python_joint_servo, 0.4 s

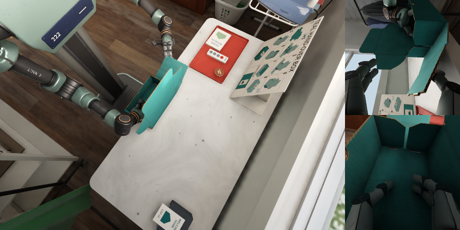R joints 2 -8 91 38 -94 -9, 422 -24 23, -3 72 -70, 98 16 12, 41, tips 0 -30 146, 12 29 147, -12 28 147. L joints -30 31 99 136 -49 -118, 386 209 107, 63 -78 -3, -2 2 -100, 107, tips 0 63 145, 12 -61 147, -12 -61 147. Torso joints 702. Base. Camera 709 -184 853, -19 21 -96, 83 56 -4
right.servo_j([0.042, -0.133, 1.592, 0.668, -1.649, -0.157])
right.gripper.move(0.041)
right.move_thumb(0.000, -0.030, 0.146)
right.move_index(0.012, 0.029, 0.147)
right.move_middle(-0.012, 0.028, 0.147)
left.servo_j([-0.529, 0.535, 1.733, 2.381, -0.857, -2.066])
left.gripper.move(0.107)
left.move_thumb(0.000, 0.063, 0.145)
left.move_index(0.012, -0.061, 0.147)
left.move_middle(-0.012, -0.061, 0.147)
torso.move(0.702)
base.move(0.000, 0.000, 0.000)

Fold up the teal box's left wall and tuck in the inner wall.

right.servo_j([0.046, -0.132, 1.570, 0.668, -1.643, -0.159])
right.gripper.move(0.044)
right.move_middle(-0.012, 0.034, 0.149)
left.servo_j([-0.224, 0.385, 1.532, 2.129, -1.279, -1.869])
left.gripper.move(0.105)
left.move_thumb(0.000, 0.062, 0.145)
left.move_index(0.012, -0.060, 0.146)
base.move(0.000, 0.000, 0.001)
